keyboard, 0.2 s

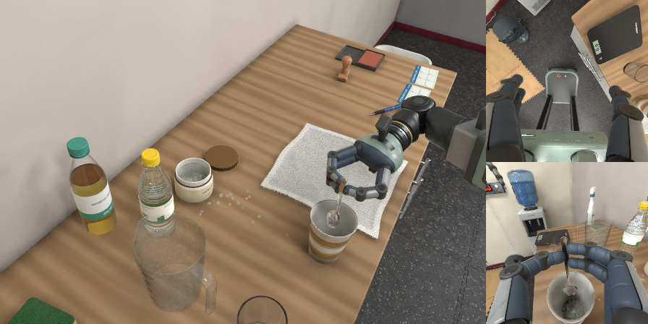R 193 515 478, -71 17 -68, -69 3 72, 2, tips 0 -11 130, 12 8 131, -12 8 131. L 151 387 -35, 0 100 0, -36 0 93, 126, tips 0 75 145, 12 -74 147, -12 -74 147. Camera 712, 4 69 72, 100 -5 0

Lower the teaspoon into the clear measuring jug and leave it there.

R> a4 r18 s4 i1 l2 x2
